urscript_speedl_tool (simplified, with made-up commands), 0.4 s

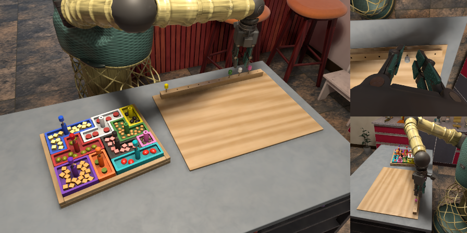R 277 653 1024, 0 100 4, 100 -1 3, 32. Base. Camera 748, 1 69 73, 100 -2 0

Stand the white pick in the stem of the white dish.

speedl(in_tool([-0.001, 0.002, 0.046, 0.01, -0.02, 0.00]), a=5)
rq_move(182)
set_base([0.000, 0.000, 0.000])
